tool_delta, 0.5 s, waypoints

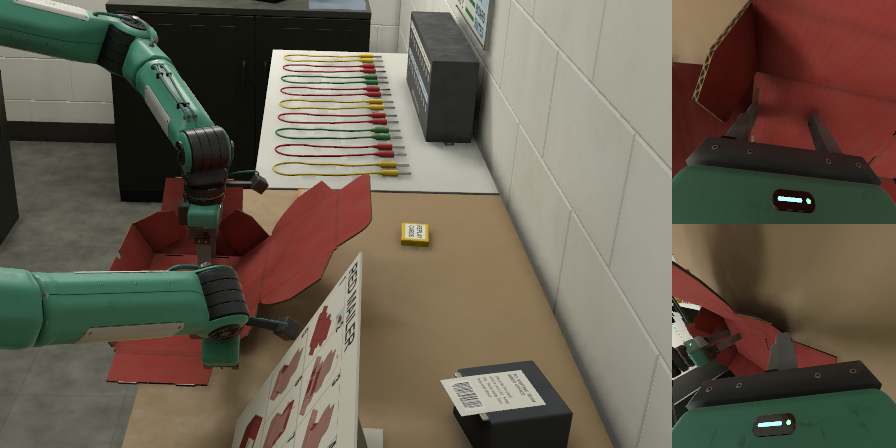R -129 738 1113, -1 73 68, 2 68 -73, 0. L -194 758 1390, 0 100 0, 2 0 -100, 75. Base. Camera 773, 2 44 90, 100 -4 0

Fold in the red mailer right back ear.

R532483516500502503500 L499496513501499500501 B500500500
